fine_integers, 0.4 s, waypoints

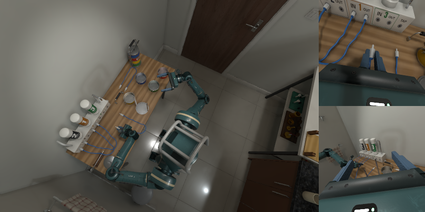R 344 -364 384, 76 65 -7, 65 -76 -1, 110. L 523 52 88, 79 1 -61, 1 -100 -1, 14. Base. Camera 182 92 1375, 9 -28 -95, -90 -44 5
34382,-36395,38435,-18791,-6849,-17449,11000,52305,5175,8789,-28154,-65,-13760,1424,0,0,0

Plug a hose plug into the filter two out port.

34383,-36397,38419,-18798,-6845,-17450,11000,61029,17785,7613,-28234,235,-13661,31,-9,-1,0
